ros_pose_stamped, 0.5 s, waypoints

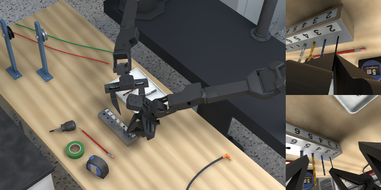R 537 0 69, 27 53 -80, -84 53 7, 66. L 594 61 66, 52 -43 -74, 66 75 2, 1. Camera 1212 763 1383, -44 -46 -77, -75 66 3
right_pose: {position: {x: 0.5374, y: 0.0003, z: 0.0689}, orientation: {x: -0.447, y: 0.837, z: 0.182, w: 0.257}}
right_gripper: {position: 0.0656}
left_pose: {position: {x: 0.5942, y: 0.0610, z: 0.0655}, orientation: {x: 0.333, y: 0.871, z: -0.117, w: 0.342}}
left_gripper: {position: 0.0009}

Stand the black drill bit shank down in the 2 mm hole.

right_pose: {position: {x: 0.5373, y: 0.0003, z: 0.0689}, orientation: {x: -0.447, y: 0.838, z: 0.181, w: 0.257}}
left_pose: {position: {x: 0.5959, y: 0.0598, z: 0.0602}, orientation: {x: 0.334, y: 0.872, z: -0.115, w: 0.339}}
left_gripper: {position: 0.0000}
